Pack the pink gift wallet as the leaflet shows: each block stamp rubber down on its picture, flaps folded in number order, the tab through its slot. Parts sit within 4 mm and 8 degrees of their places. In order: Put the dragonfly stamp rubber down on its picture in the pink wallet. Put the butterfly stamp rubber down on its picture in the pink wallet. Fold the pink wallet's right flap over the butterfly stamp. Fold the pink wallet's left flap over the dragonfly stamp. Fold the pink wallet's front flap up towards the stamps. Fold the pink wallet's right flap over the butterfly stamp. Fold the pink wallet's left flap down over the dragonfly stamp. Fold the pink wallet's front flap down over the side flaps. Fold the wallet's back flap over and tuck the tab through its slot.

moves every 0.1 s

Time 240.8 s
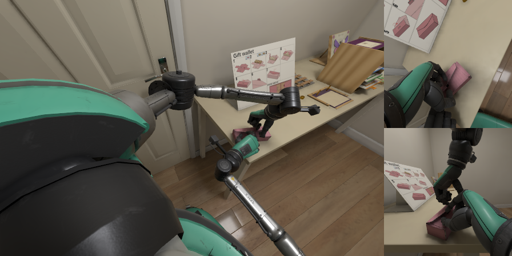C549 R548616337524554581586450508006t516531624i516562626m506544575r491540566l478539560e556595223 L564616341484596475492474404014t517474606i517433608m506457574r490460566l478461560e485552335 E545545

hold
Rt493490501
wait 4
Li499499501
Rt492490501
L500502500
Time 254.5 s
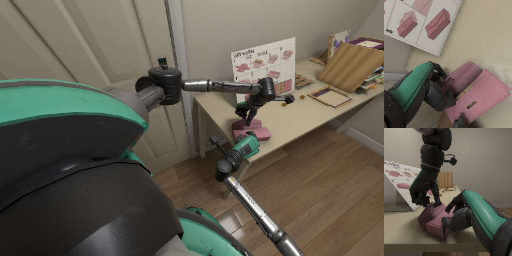C549 R548616337524554581586450508006t516532624i516562626m506544575r491540566l478539560e556595222 L555616357484596476490474404014t517474606i518432608m506457574r490460566l479461560e476549338 E545545

L511487483
L511488482i500501499
L509492482
L508494482
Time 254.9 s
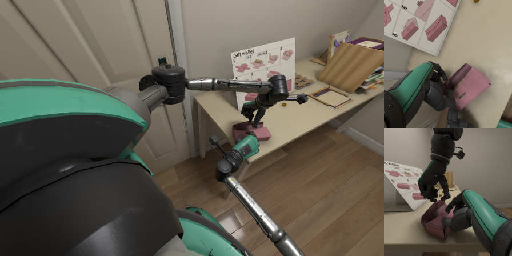C549 R548616337524554581586450508006t516532624i516562626m506544575r491540566l478539560e556595222 L559611350484596476490474404014t517474606i517432608m506457574r490460566l479461560e479548338 E545545

Rt494491502 L506497485
L505499488
L503501491i499500500
L502503493
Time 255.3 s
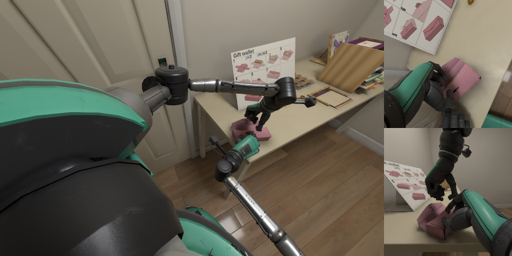C549 R548616337524554581586450508006t516532624i516562626m506544575r491540566l478539560e556595222 L561610345483596476490474404014t517474606i517433607m506457574r490460566l479461560e481549337 E545545

Rt493491501 L503504495
L504504496
L504505496
L505506496
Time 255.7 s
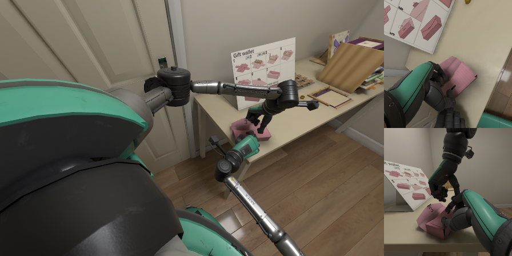C549 R548616337524554581586450508006t516532624i516562626m506544575r491540566l478539560e556595222 L562612343483596476490474404014t517474606i517433607m506457574r490460566l479461560e483550336 E545545

L505507496
L505506497
L504506497
L503505498
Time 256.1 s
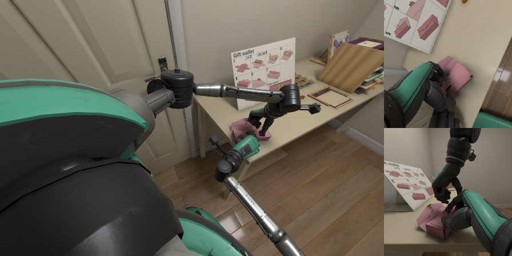C549 R548616337524554581586450508006t516532624i516562626m506544575r491540566l478539560e556595222 L564614341483596475490474404014t517474606i517433607m506457574r490460566l479461560e485551335 E545545

L502505498
hold
Rt494490501 L501502500
hold
hold
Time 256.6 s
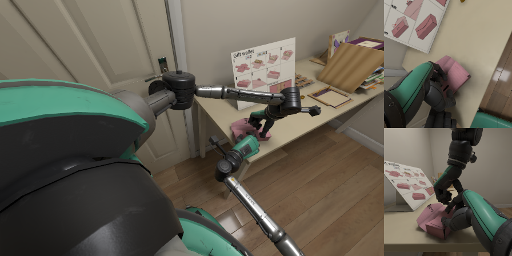C549 R548616337524554581586450508006t516532624i516562626m506544575r491540566l478539560e556595222 L565616340483595475490474404014t517474606i517433607m506457574r490460566l479461560e485552335 E545545

hold
L499496503e499494502
Rt493490501 L498491506499500500500
L495488511497500500500
L493489515496499501500
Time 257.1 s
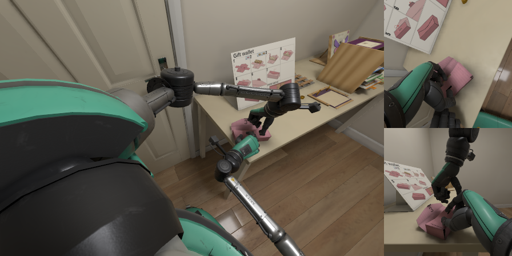C549 R548616337524554581586450508006t516532624i516562626m506544575r491540566l478539560e556595222 L564613342483595474490472404014t517474606i517433607m506457574r490460566l479461560e484550336 E545545

L489490522495499501500
L486493528494499501500
L482497532493499501500
L481502531493499501500
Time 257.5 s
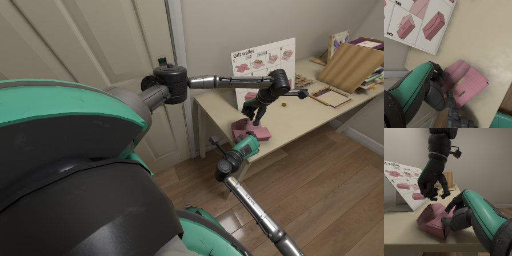C549 R548616337524554581586450508006t516532624i516562626m506544575r491540566l478539560e556595222 L559610351483593467492466406014t517474606i517433607m506457574r490460566l479461560e480548338 E545545

L482507527494499501500
L485511522496499501500
L489515515497500500500
L492517508
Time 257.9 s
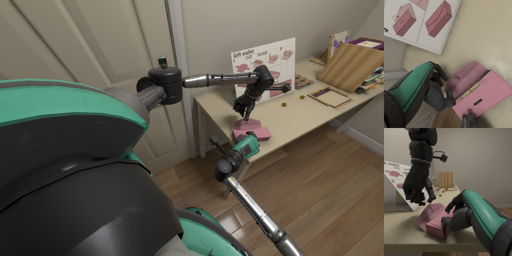C549 R548616337524554581586450508006t516532624i516562626m506544575r491540566l478539560e556595222 L552614361482590460493458409014t517474606i517433607m506457574r490460566l479461560e476550338 E545545

L495516501
L498513496e499501500
L500509492
L501504490
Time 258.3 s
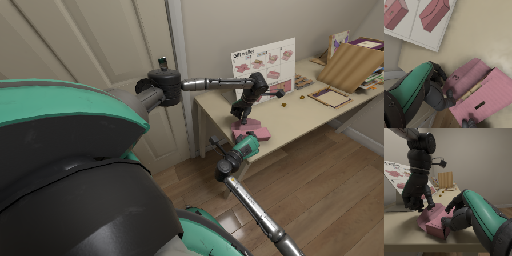C549 R548616337524554581586450508006t516532624i516562626m506544575r491540566l478539560e556595222 L551619360482590459493458410014t517474606i517433607m506457574r490460566l479461560e475551338 E545545

L502498488
L503493488
L505490487
L506489486
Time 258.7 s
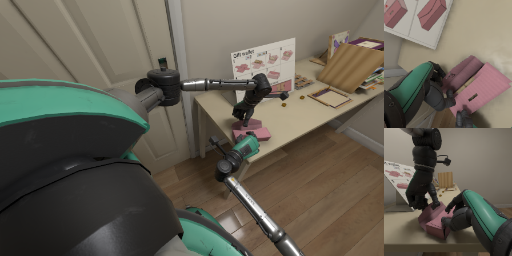C549 R548616337524554581586450508006t516532624i516562626m506544575r491540566l478539560e556595222 L552618356482590460493458410014t517474606i517432608m506457574r490460566l479461560e475551338 E545545

L508490485501500500500
L511492484502500500500
L513496483504501500500i500501500
L514498483506501499500
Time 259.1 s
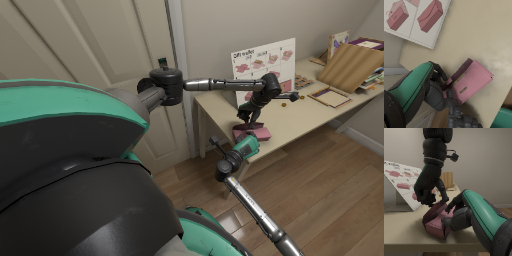C549 R548616337524554581586450508006t516532624i516562626m506544575r491540566l478539560e556595222 L555614350482591462493460409014t517474606i517432608m506457574r490460566l479461560e477550338 E545545

L515500483506501499500
L515501483506501499500
L514503486506501500500
L512504489505501499500
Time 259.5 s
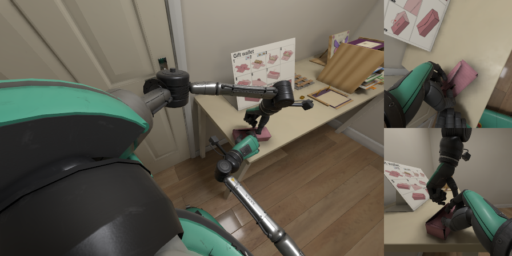C549 R548616337524554581586450508006t516532624i516562626m506544575r491540566l478539560e556595222 L561614343483594471491469405014t517474606i517432608m506457574r490460566l479461560e482551336 E545545

L510504493504501499500
L507504495503500500500
L505503498502500500500
hold
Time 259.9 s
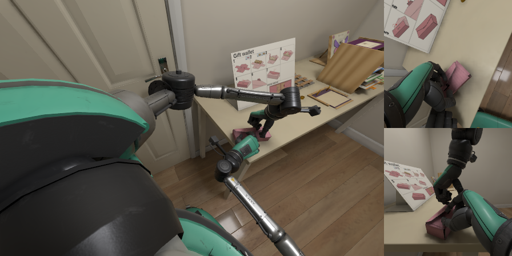C549 R548616337524554581586450508006t516532624i516562626m506544575r491540566l478539560e556595222 L564616340483596476490474404014t517474606i517433607m506457574r490460566l479461560e485552335 E545545

L501501501
L500501500
hold
hold
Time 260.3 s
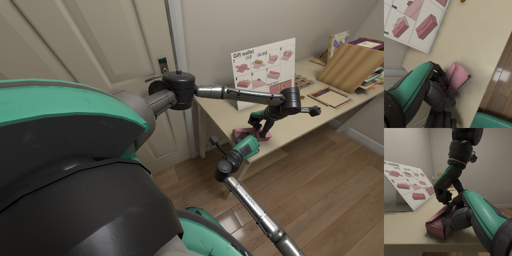C549 R548616337524554581586450508006t516532624i516562626m506544575r491540566l478539560e556595222 L565616340484596476490474404014t517474606i517433607m506457574r490460566l479461560e485552335 E545545

Li500499501
hold
L500501501
L500502501
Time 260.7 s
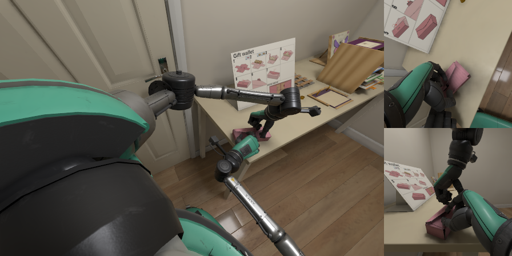C549 R548616337524554581586450508006t516532624i516562626m506544575r491540566l478539560e556595222 L565616340483596476490474404014t517474606i517433608m506457574r490460566l479461560e485552335 E545545

L500503502
hold
hold
hold
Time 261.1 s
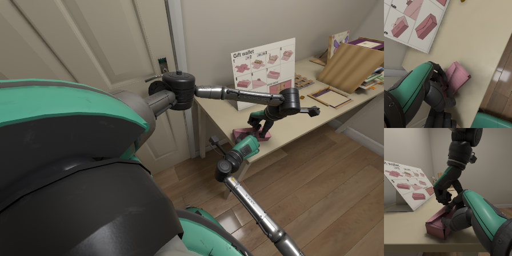C549 R548616337524554581586450508006t516532624i516562626m506544575r491540566l478539560e556595222 L564616341483596476490474404014t517474606i517433608m506457574r490460566l479461560e485552335 E545545

hold
L500502501
Le501497501
L500502502i499499501
hold
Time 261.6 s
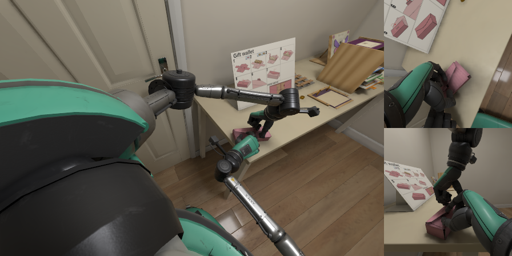C549 R548616337524554581586450508006t516532624i516562626m506544575r491540566l478539560e556595222 L564617341483596476490474404014t517474606i517433608m506457574r490460566l479461560e486551335 E545545

hold
Li499498500
hold
hold
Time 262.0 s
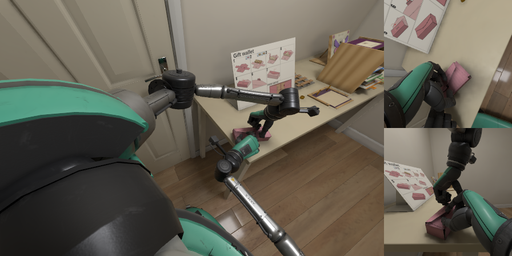C549 R548616337524554581586450508006t516532624i516562626m506544575r491540566l478539560e556595222 L564617341484596476490474404014t517474606i517433607m506457574r490460566l479461560e485551335 E545545

hold
hold
L500502500
L500503500
L500503500i499499501
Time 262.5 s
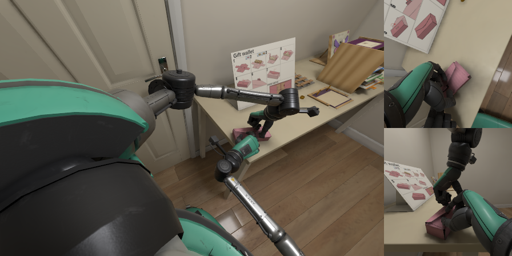C549 R548616337524554581586450508006t516532624i516562626m506544575r491540566l478539560e556595222 L564617341484596476490474404014t517474606i517432607m506457574r490460566l479461560e485551335 E545545

hold
hold
hold
hold
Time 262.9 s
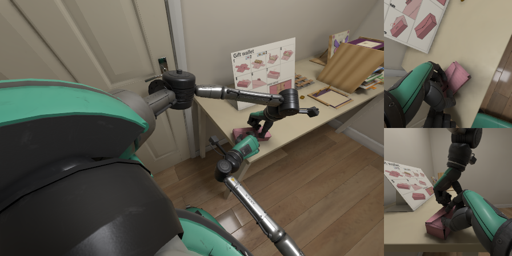C549 R548616337524554581586450508006t516532624i516562626m506544575r491540566l478539560e556595222 L564617341484596476490474404014t517474606i517432607m506457574r490460566l479461560e485551335 E545545

L500502500i499499501
R501504501 L500503500
L500503500
R501504502 L500503500
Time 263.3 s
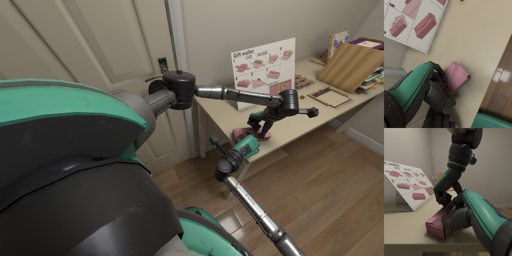C549 R548616337524554581586450508006t516532624i516562626m506544575r491540566l478539560e556595223 L564618341484596476490474404014t517474606i517432608m506457574r490460566l479461560e486552335 E545545

Rt493490501 L500503500
L500504500
L500504500
L500504500
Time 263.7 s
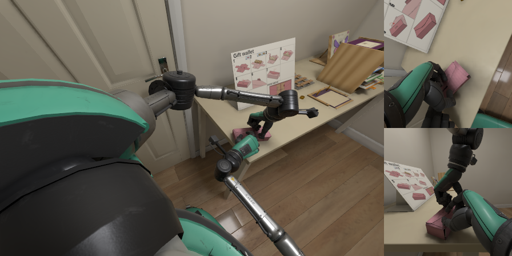C549 R548616337524554581586450508006t515532624i516562626m506544575r491540566l478539560e556595223 L565618341484596476490474404014t517474606i517433607m506457574r490460566l479461560e486552335 E545545

Li499498502
L500504500
hold
Li499497502
hold
L500501500
L501497500
Rt494490501 L502493500499501501500t500501500i499496502
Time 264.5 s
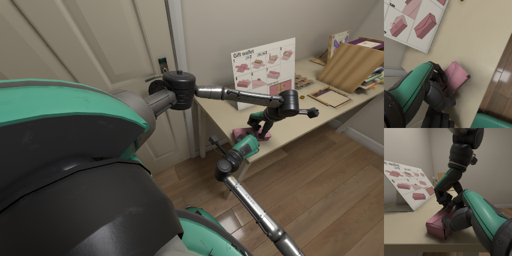C549 R548616337524554581586450508006t515532624i516562626m506544575r491540566l478539560e556595223 L565618341484596476490474404014t517474606i517432609m506457574r490460566l479461560e486552335 E545545

L504491500499503500500
L509492499499508500500t499505500i499496499
L516495499498514500500i500498498
L520496498497519500500t499505500i500498498
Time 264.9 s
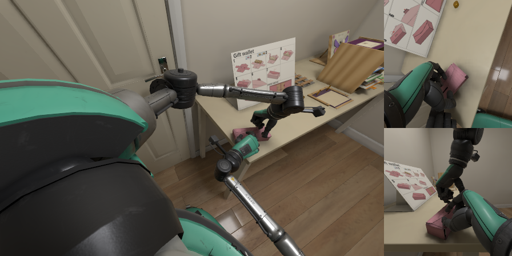C549 R548616337524554581586450508006t515532624i516562626m506544575r491540566l478539560e556595223 L568615340481595477480473406020t517477606i516427609m506457574r490460566l479461560e488550334 E545545

L521496498497521500500t499506500i500496499
Rt495490502 L519497498497521500500
L518499499497521500500t499508504i499492504
L515502500497519500500t500504502i499496502
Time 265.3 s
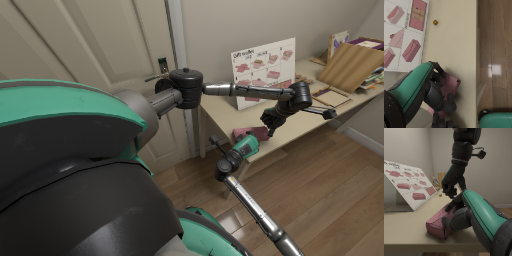C549 R548616337524554581586450508006t515532624i516562626m506544575r491540566l478539560e556595223 L574613339475594479457469415027t516483607i516424608m506457574r490460566l479461560e491550333 E545545

L511505500498515499500t499506506i499494506
L505510500498509499500e502501499
L501514500499505500500
L499513501500503500500i500500501
